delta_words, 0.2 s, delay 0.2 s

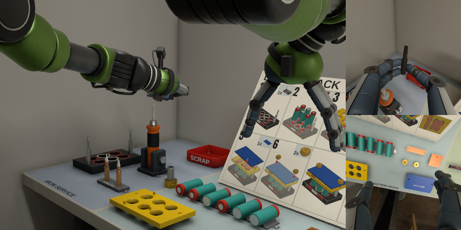R 194 176 724, 2 100 4, 87 0 -50, 126, tips 0 -75 146, 12 74 147, -12 74 147. L -3 173 1148, 22 35 91, 97 2 -25, 6, tips 0 13 145, 12 -10 146, -12 -11 146. Base. Camera 1178, 0 20 98, 100 -1 0

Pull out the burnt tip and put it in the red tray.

R right 0 tipaway 0 L right 47 down 15 away 28 tipnear 18 ccw 3 tipleft 6 close 6t500487495i500509496m500510496 B500500500
